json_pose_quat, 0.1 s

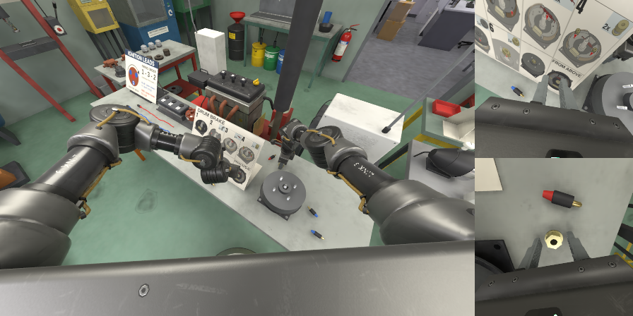R 625 -289 17, 0 0 -100, 88 -47 0, 50. L 514 6 186, 60 -23 -76, -36 -93 0, 22. Base. Camera 123 -4 784, 59 -3 -81, -5 -100 0
{"right": {"position": [0.625, -0.289, 0.017], "rotation": [0.000, 0.857, 0.515, 0.000], "gripper": 0.050}, "left": {"position": [0.514, 0.006, 0.186], "rotation": [0.061, 0.923, -0.173, 0.338], "gripper": 0.022}, "base": [0.000, 0.000, 0.000]}

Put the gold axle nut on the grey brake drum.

{"right": {"position": [0.625, -0.290, 0.017], "rotation": [0.000, 0.855, 0.519, 0.000], "gripper": 0.014}}
